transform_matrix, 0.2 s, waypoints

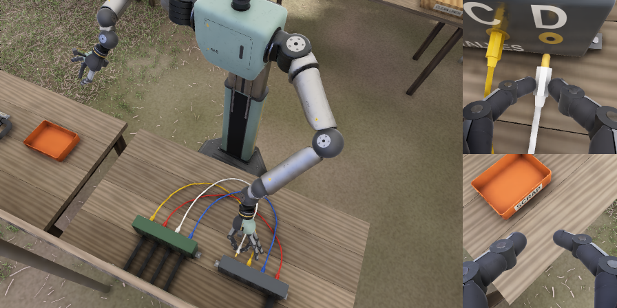R 399 -582 1108, 58 -41 -71, -57 -82 1, 25, tips 0 -22 145, 23 102 129, 0 21 147, -23 101 131. L 643 375 902, 62 23 -75, 18 -97 -15, 10, tips 0 17 144, 23 -78 145, 0 -11 146, -23 -87 141. Base. Camera 949 424 2148, -46 -20 -86, -49 87 6
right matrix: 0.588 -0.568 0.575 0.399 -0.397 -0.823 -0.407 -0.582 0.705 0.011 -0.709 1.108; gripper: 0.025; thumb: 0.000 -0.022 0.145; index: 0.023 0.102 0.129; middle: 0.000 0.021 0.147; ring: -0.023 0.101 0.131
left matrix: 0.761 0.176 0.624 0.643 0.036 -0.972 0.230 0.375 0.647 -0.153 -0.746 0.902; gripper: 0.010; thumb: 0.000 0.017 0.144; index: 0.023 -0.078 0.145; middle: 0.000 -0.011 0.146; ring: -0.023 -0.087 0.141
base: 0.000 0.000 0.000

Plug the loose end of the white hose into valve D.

right matrix: 0.587 -0.565 0.580 0.399 -0.393 -0.825 -0.406 -0.582 0.708 0.010 -0.706 1.108; middle: 0.000 0.020 0.147; ring: -0.023 0.103 0.129
left matrix: 0.821 0.188 0.538 0.657 0.074 -0.971 0.226 0.374 0.566 -0.146 -0.812 0.898; gripper: 0.000; thumb: 0.000 0.006 0.140; middle: 0.000 0.006 0.139; ring: -0.023 -0.088 0.141
